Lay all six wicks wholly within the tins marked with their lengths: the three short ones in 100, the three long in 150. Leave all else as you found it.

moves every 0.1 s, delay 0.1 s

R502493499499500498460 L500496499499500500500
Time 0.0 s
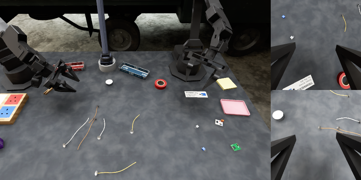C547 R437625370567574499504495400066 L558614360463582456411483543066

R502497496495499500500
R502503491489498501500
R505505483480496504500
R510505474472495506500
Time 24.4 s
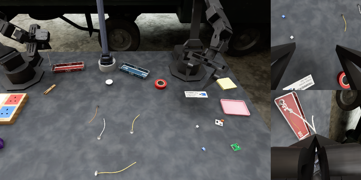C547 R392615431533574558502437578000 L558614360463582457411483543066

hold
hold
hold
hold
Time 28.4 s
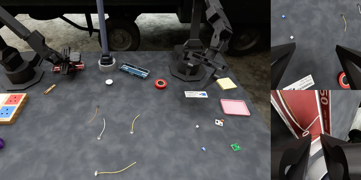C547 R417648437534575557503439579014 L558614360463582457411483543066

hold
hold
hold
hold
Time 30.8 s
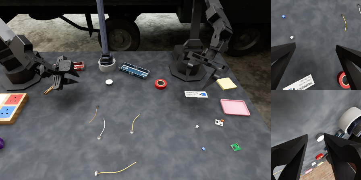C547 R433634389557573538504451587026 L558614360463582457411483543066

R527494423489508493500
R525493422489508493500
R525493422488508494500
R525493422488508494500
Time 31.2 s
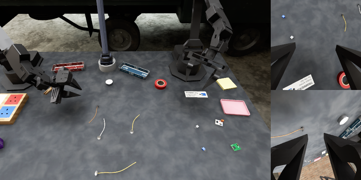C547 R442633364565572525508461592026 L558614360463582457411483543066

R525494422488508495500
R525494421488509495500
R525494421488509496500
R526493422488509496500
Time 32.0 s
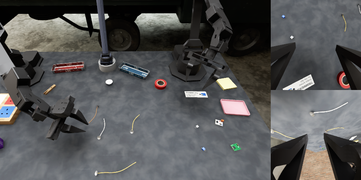C547 R457633319571570497522482596026 L558614360463582457411483543066

R521511430487508499500
R519515435488507500500
R515513449490505500500
R510508463
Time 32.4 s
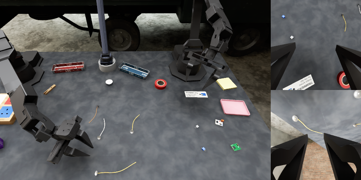C547 R463638301570569485528492596026 L558614360463582457411483543066

R506500477
R503494487497501499500
hold
hold
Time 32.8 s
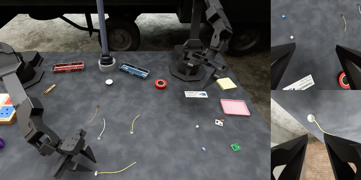C547 R465642293569569480530497595026 L558614360463582457411483543066

R507493495498502498500
R513499494
R519507494498503498500
R523512495
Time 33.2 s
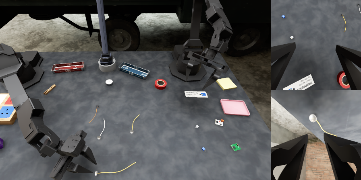C547 R466644292569569479532497595026 L558614360463582457411483543066

R520510496498502499500
R516506496
R510504497499500499500
R506504499
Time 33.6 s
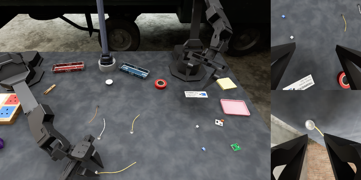C547 R471650291568570478534497594026 L558614360463582457411483543066

R503504500
R503501500499500499474
hold
hold
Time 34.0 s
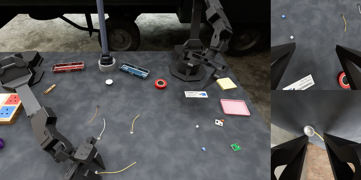C547 R472652291569570478533497594020 L558614360463582457411483543066

hold
hold
hold
hold
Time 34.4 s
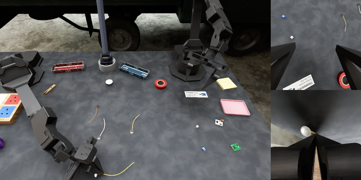C547 R472652291569569478533497594000 L558614360463582457411483543066

hold
hold
R503462496497500497500
R504426492494500495500
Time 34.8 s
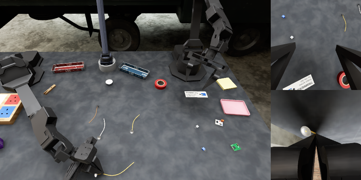C547 R472652291569569478534497594000 L558614360463582457411483543066

R503398493493500494500
R501379495
R497370500492499494500
R493373507493499495500
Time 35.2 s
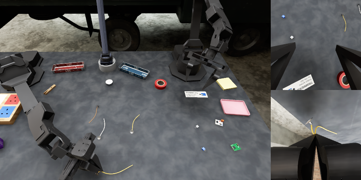C547 R472638290569569478533496594000 L558614360463582457411483543066

R489387520497497496500
R487401534500495496500
R484417548502494495500
R480435560504494495500
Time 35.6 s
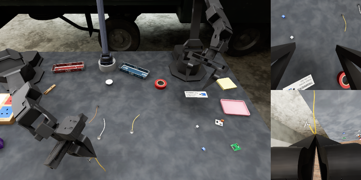C547 R470616296570570482530494595000 L558614360463582457411483543066

R477450568506493495500
R474461573507493495500
R472468575508493495500
R471472576508492496500
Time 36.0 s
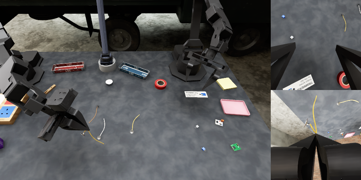C547 R463610315571571495523483596000 L558614360463582457411483543066

R471474577509492497500
R471476578509492498500
R470478579509492499500
R470479579508492500500
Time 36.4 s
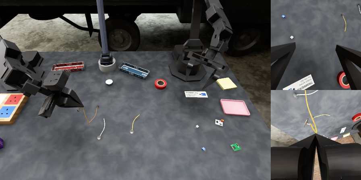C547 R455610335570571508517473595000 L558614360463582457411483543066

R470480579509492501500
R471482578509492501500
R472483579509492502500
R473485580509492502500
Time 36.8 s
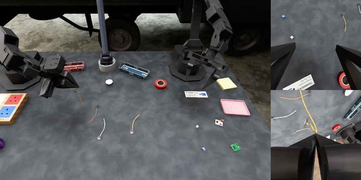C547 R445609361566572524510460591000 L558614360463582457411483543066

R472487580508492503500
R470489579508491504500
R468489578507491505500
R467489578507491506500
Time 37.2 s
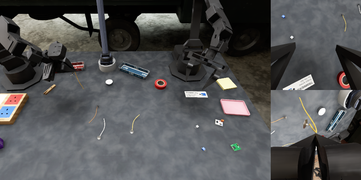C547 R437609381560572535506452588000 L558614360463582457411483543066

R466490578507491506500
R464492578506491507500
R465494578506491507500
R468495578505492507500
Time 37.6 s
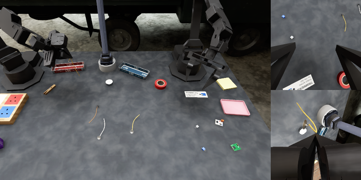C547 R426609407548574548504444583000 L558614360463582457411483543066

R472497572505492506500
R475499564504493506500
R480500549502494504500
R485499535501496502500
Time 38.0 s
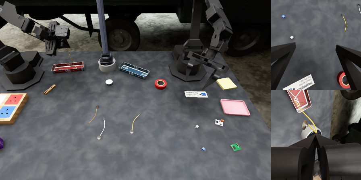C547 R419609426538574555503439579000 L558614360463582457411483543066

R491497521
R495496511
hold
R498495503500500498500
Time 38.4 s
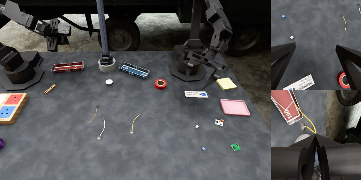C547 R415611435532575558503438579000 L558614360463582457411483543066

R499494502
hold
hold
hold
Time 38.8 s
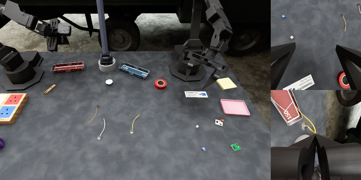C547 R415611435532575558503438579000 L558614360463582457411483543066

hold
hold
hold
hold
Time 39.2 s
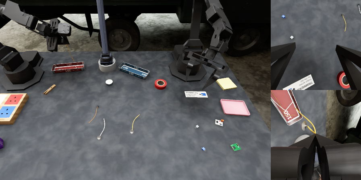C547 R415611435532575558503438579000 L558614360463582457411483543066

hold
hold
hold
hold
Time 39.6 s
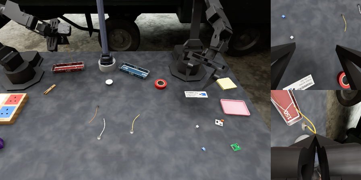C547 R415611435532575558503438579000 L558614360463582457411483543066

hold
hold
hold
hold
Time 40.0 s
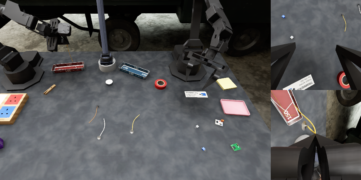C547 R415611435532575558503438579000 L558614360463582457411483543066

hold
hold
hold
hold
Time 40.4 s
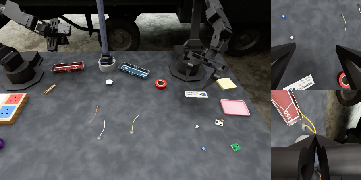C547 R415611435532575558503438579000 L558614360463582457411483543066

hold
hold
hold
hold
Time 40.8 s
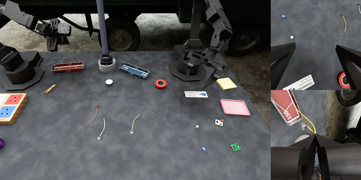C547 R415611435532575558503438579000 L558614360463582457411483543066

hold
hold
hold
hold
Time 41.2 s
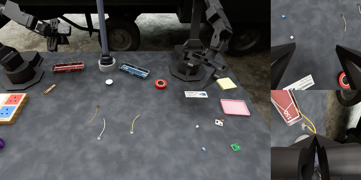C547 R415611435532575558503438579000 L558614360463582457411483543066

hold
hold
hold
hold
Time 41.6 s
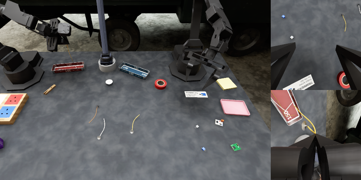C547 R415611435532575558503438579000 L558614360463582457411483543066

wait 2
R509499499
R517505497
R523519496500500499500
R522531495
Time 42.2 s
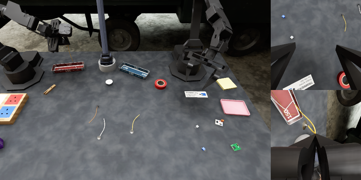C547 R417613435532575558503438579000 L558614360463582457411483543066

R508532495500501499500
R491528495500502498500
R473521496500501499500
R463515497499500500500
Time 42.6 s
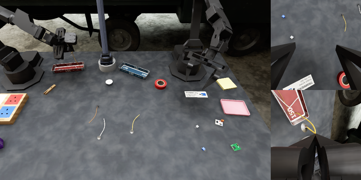C547 R418622434532575557503439579000 L558614360463582457411483543066

R459513499497500500500
R459516501496500502500
R461523502495499503500
R465528502495499503500
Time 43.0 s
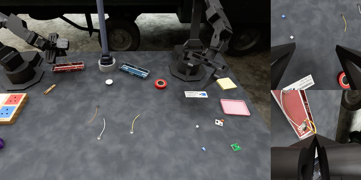C547 R404630434529578556505441581000 L558614360463582457411483543066

R469535502496499504500
R473541503496499505500
R478541503497499505500
R482539503498500505500
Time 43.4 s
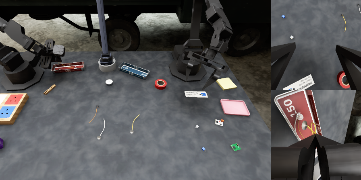C547 R395641434524582552507445583000 L558614360463582457411483543066

R485530502
R488521501
R492512500
hold
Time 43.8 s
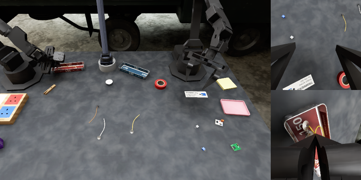C547 R391649435521583552508446584000 L558614360463582457411483543066

hold
R499502500
hold
hold
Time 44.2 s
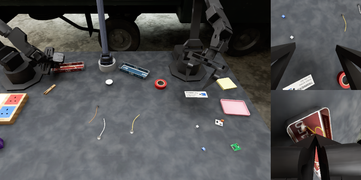C547 R391649434521583551508446584000 L558614360463582457411483543066

hold
hold
R500501500500501500514
hold
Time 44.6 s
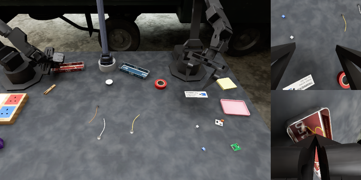C547 R391650434522583551508446584005 L558614360463582457411483543066

hold
hold
R499500500500500500500
hold
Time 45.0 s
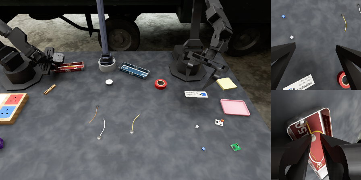C547 R391650434522583551509446584014 L558614360463582457411483543066

hold
hold
hold
hold
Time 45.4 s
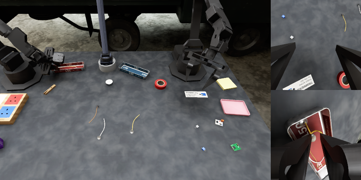C547 R391650434522583551508446584014 L558614360463582457411483543066

hold
hold
hold
hold
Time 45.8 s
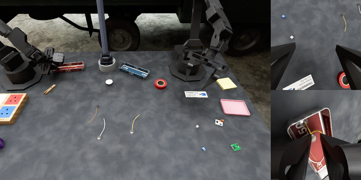C547 R391650434522583551508446584014 L558614360463582457411483543066

hold
hold
hold
hold
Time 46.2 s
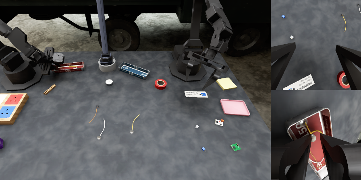C547 R391650434522583551508446584014 L558614360463582457411483543066

hold
R505485500500500498500 L495501498496507496460
R508469499500500497540 L490507498493515492500
R507451497499500496540 L483513497489527485500
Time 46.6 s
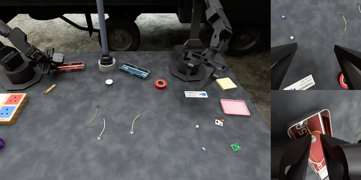C547 R391648435521583552510446583015 L557614360463582456414487549051

R502440494499499495540 L478517496486535481500
R494438489499498496536 L475517495484540478500
R489442484498498496500 L473516493483542477500
R489454484 L471513490481542477500
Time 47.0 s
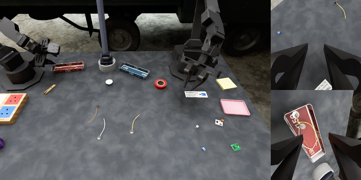C547 R389631432522583552507445583051 L550619358464583458440514579026

R491466487498499496500 L470509487480543477500
R496478491 L469508486480543477500
R499486495 L468508487480543477500
L467508488481543477500
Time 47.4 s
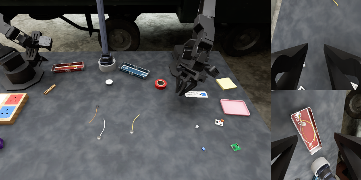C547 R387624430522583552506446584060 L543623356466584458482538591026

L467509490481544477500
L466508490482544477500
L466508491482544478500
L466508492482544478500
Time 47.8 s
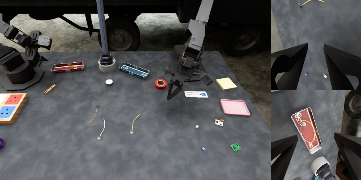C547 R386624429522583552506446584060 L533628354468585459536552578026

L465509493482544478500
L465509493482545478500
L464509493483545478500
L464509494483545478500
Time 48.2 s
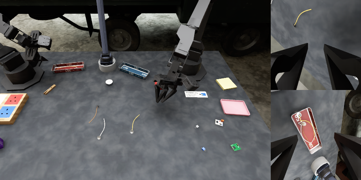C547 R386624429522583552506446584060 L523633353469586460582546534026

L463510494483545479500
L462511494483545479500
L463512494483544479500
L464512494484543480500
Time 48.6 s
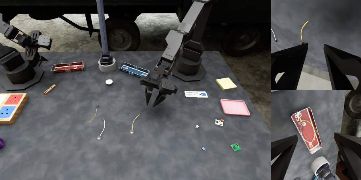C547 R386624429522583552506446584060 L513638352471587460596524483026

L466511495486539482500
L471508495488531486500
L477504496491522491500
L484500496494514495500
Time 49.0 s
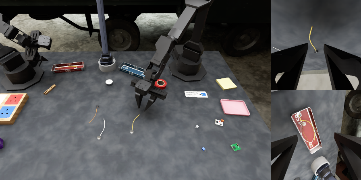C547 R386624429522583552506446584060 L505643352472588461585503448026

hold
hold
hold
L491499493498500502500
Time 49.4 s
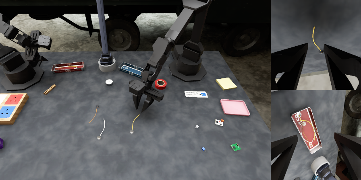C547 R386624429522583552506446584060 L504643352472588461582500443026

L486505490
L482513487498500503500
L480517485497501503500
L482516487
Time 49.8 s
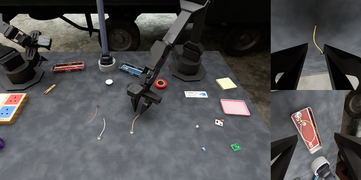C547 R386624429522583552506446584060 L501648349472587460582501443026

L487512491498501502500
L492510496499501501500
L496508500500501500500
L498507500
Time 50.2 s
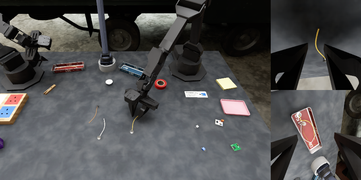C547 R386624429522583552506446584060 L499653348472587461582501442026

L499505500
L499505500
hold
hold
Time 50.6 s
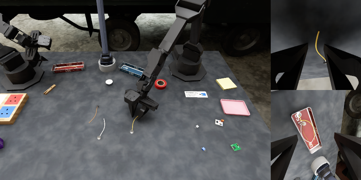C547 R387624429522583552506446584060 L499654348471587460581500442026

L499505500500500500474
hold
hold
hold
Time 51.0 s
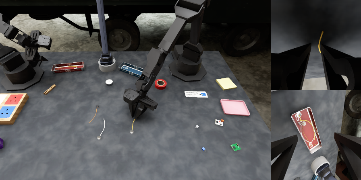C547 R387624429522583551506446584060 L497654349470587460581501441007

hold
hold
hold
hold
